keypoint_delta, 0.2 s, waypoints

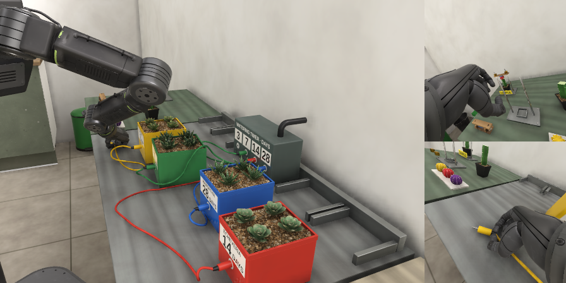R -352 480 1099, -31 90 31, 70 0 71, 0, tips 14 29 90, 16 44 92, 5 37 54, -8 34 49, -18 34 44. L -536 229 1447, 58 78 24, -40 53 -75, 14, tips 14 -20 91, 14 -58 91, 5 -37 63, -8 -34 56, -18 -32 50. Base. Camera 1300, 0 38 92, 100 -1 0

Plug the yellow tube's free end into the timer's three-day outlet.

R500496500496500497502500503t503518489i504483487m500501499r499501499l500501499 L500500500498503497502498504t500501500i500499500m500500499r500500500l499500500 B500500500
